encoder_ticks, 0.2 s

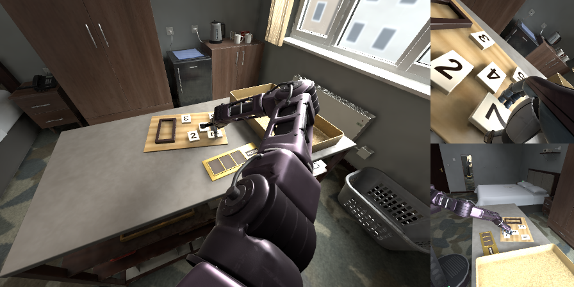R joints 38 95 -71 92 48 -39 78, 369 -583 855, 0 -1 -100, 64 -77 1, 44, tips 13 11 105, 20 68 106, 5 68 105, -8 33 49, -18 33 44. Torso joints 657. Base. Head -61 46. Camera 89 -75 1380, 33 -61 -72, -88 -48 0
2485,3127,1240,3095,2592,1599,2937,44,13,11,105,20,68,106,5,68,105,-8,33,49,-18,33,44,657,0,0,2048,1348,2568

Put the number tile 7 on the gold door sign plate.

2482,3186,1214,3182,2466,1649,3001,29,15,42,96,19,53,103,4,51,101,-8,33,48,-18,34,43,657,0,0,2048,1349,2568
